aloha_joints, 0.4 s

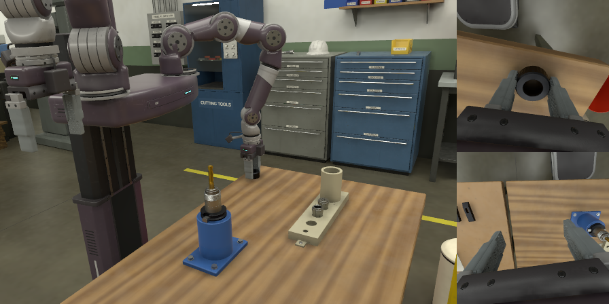R joints 68 8 7 131 0 33 -68, 166 -442 374, 0 1 -100, 0 100 1, 94. L joints 30 77 15 112 1 -24 -39, 267 310 17, 1 1 -100, 15 99 1, 49. Torso joints 943. Base. Camera 693 -882 538, -38 87 -32, 92 39 -5
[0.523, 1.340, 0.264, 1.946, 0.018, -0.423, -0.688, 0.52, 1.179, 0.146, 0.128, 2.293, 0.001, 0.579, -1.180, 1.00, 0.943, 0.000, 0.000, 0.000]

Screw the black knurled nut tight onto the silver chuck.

[0.522, 1.444, 0.019, 2.113, 0.021, -0.451, -0.688, 0.42, 1.179, 0.141, 0.123, 2.292, 0.000, 0.591, -1.180, 1.00, 0.940, 0.000, 0.000, 0.000]
